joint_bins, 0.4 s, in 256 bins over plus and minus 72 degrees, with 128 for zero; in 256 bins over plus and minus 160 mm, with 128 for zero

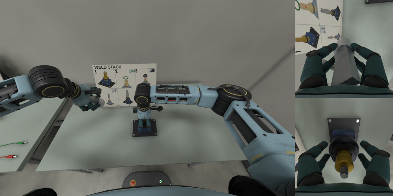R joints 78 19 -91 101 78 -87 -99, 402 1 99, -1 0 -100, -100 -2 1, 76, tips 18 -46 131, 19 47 131, -19 46 131, -19 -47 131. L joints 100 76 -93 133 76 -76 62, 451 241 233, 44 -6 -90, -90 -5 -43, 29, tips 19 23 130, 19 -22 131, -19 -22 131, -19 23 131. Torso joints 689. Base. Camera 132 -2 606, 65 -3 -75, -5 -100 0

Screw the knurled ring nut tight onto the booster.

131 128 125 128 130 130 94 174 128 128 128 128 128 128 128 128 128 128 128 128 128 128 128 128 128 128 128 32 128 128 128 128 128 128 128 128 128 128 128 128 128 128 128 128
